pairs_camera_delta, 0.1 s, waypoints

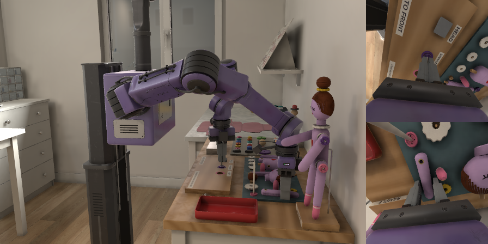R 315 218 1054, 2 98 19, 27 -19 95, 32. L 149 140 1315, 3 98 18, 100 -4 6, 4. Base. Camera 438, -2 -98 -19

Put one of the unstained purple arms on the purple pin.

R: position x=+0 y=+1 z=+0 rotation rx=+0.1 ry=+0.0 rz=+0.5 | L: position x=+0 y=+12 z=+2 rotation rx=+0.2 ry=-0.2 rz=+0.7 grip=-4 | base forward=+0 left=+0 turn_left=+0.0
